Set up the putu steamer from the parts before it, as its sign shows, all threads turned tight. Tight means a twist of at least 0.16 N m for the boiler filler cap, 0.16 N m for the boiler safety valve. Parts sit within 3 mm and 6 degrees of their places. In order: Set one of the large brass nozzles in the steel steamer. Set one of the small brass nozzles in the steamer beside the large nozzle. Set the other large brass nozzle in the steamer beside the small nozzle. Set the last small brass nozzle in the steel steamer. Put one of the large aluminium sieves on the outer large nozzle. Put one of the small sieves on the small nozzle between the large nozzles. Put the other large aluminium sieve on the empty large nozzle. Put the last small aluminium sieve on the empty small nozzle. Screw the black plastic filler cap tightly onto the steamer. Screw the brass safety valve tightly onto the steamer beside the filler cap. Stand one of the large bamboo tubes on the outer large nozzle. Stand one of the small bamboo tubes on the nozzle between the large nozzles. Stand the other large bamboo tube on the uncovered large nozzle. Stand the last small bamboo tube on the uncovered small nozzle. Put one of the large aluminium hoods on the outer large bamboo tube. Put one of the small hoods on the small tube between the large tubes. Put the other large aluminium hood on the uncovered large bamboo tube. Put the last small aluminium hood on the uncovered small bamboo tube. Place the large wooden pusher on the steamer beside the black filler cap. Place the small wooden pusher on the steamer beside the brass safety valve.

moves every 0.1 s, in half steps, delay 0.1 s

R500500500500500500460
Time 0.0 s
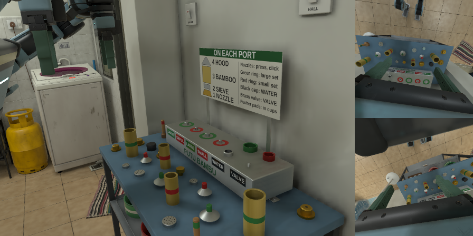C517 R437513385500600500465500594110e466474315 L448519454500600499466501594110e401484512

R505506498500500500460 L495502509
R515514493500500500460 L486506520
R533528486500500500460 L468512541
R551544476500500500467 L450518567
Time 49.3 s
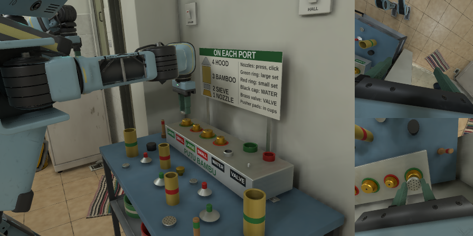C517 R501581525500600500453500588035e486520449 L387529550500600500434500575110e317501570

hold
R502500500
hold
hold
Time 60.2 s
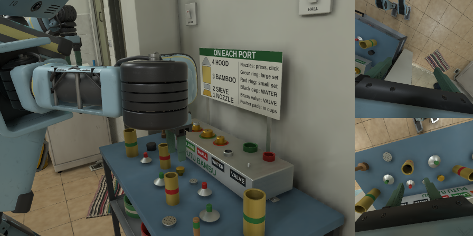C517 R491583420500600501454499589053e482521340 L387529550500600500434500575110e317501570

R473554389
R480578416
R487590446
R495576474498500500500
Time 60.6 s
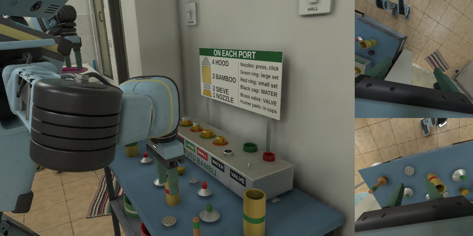C517 R486593401500600501454499589053e467522327 L386529550500600500434500575110e317501570

R500550492
R500524500
hold
hold
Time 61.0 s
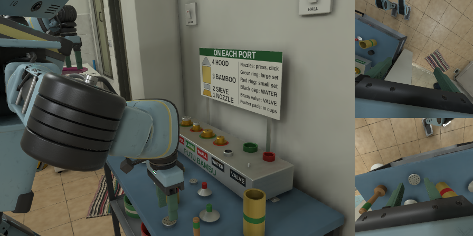C517 R485605397500600500454500589053e468521328 L387529550500600500434500575110e317501570

hold
hold
R502514502
R502530504
R500534502
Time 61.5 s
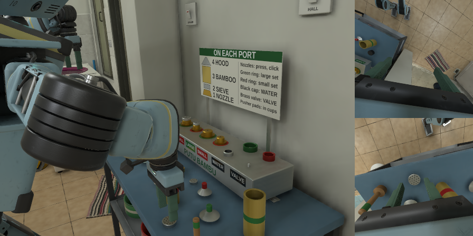C517 R486607398500600500454500589053e470522329 L387529550500600500434500575110e317501570

R500528500
R500518500
R500512500
R500506500
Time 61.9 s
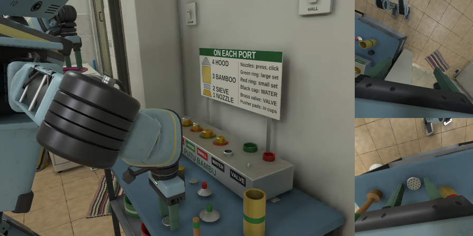C517 R486612398500600500454500589053e472522331 L387529550500600500434500575110e317501570

hold
hold
R500500500500500500460
R500500500500500500460
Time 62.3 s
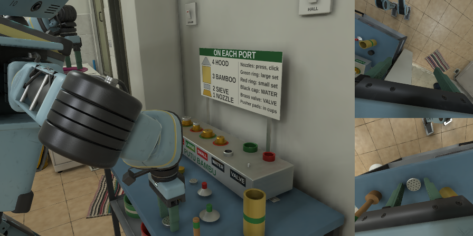C517 R486613398500600500454500589046e472522331 L387529550500600500434500575110e317501570

R500500500500500500460
R500500500500500500490
R500500500500500500490
R500500500500500500490
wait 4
R500484500
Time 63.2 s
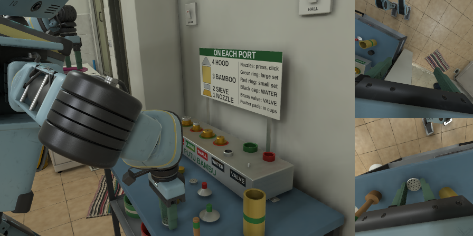C517 R486613398500600500454500589035e472522331 L387529550500600500434500575110e317501570

R500464500e482502486 Le500498500
R500432504e471504481
R504408512
R511396532
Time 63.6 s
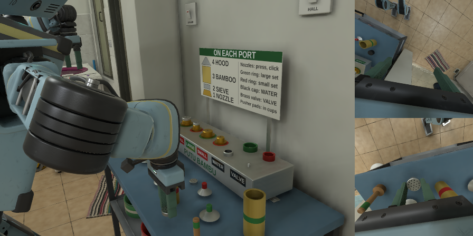C517 R486600399500600500454500589035e467522327 L387529550500600500434500575110e317501570

R519398554
R530418581
R539440601
R543464613
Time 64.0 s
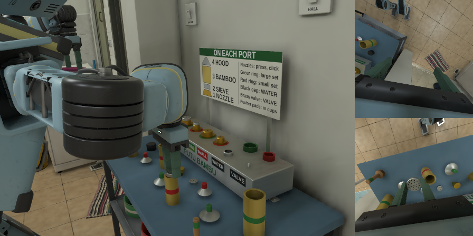C517 R492582414500600500454500589035e481520338 L387529550500600500434500575110e317501570

R545482617
R545490619e575480616
R545492621
R545490619
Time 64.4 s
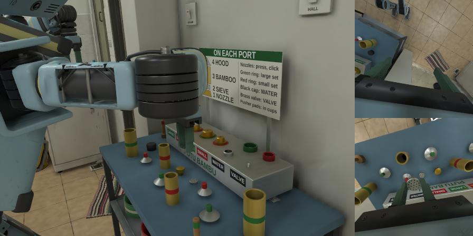C517 R500579436499600499454501589035e494518357 L387529550500600500434500575110e317501570

R543492617
R545492617
R545494617e519494620
R543494617e509492618
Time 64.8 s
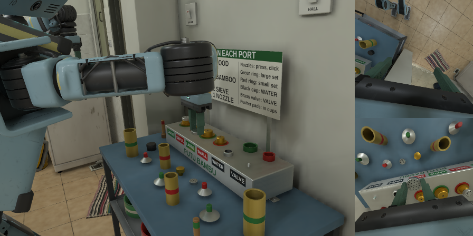C517 R511577465499600499454501589035e504515389 L387529550500600500434500575110e317501570

R543496615e499496614
R539506601
R532514579
R519524544
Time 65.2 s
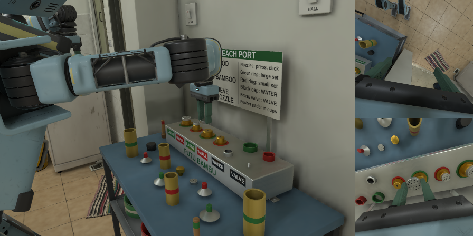C517 R519578487499600499454501589035e502516412 L387530550500600500434500575110e317501570

R508528516
R504520500
R502508498
hold
